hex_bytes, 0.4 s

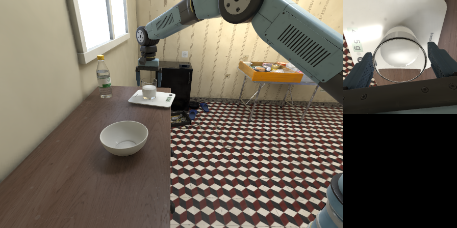R -100 314 852, 0 100 0, -100 0 0, 94. Camera 407, 2 50 87, 100 -4 0

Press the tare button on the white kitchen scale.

7B767D5BB8008008006D2
